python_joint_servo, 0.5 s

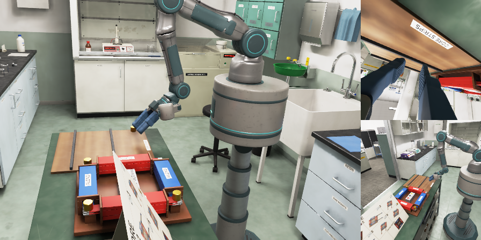R joints -21 62 134 -15 -66 -5, 467 235 966, 59 49 -64, -63 77 1, 37. Torso joints 415. Base. Camera 172 1477 1492, 9 -93 -35, -99 -12 6
arm.servo_j([-0.375, 1.081, 2.347, -0.263, -1.148, -0.091])
arm.gripper.move(0.037)
torso.move(0.415)
base.move(0.000, 0.000, 0.000)

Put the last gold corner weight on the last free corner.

arm.servo_j([-0.205, 1.150, 2.381, -0.119, -1.264, -0.057])
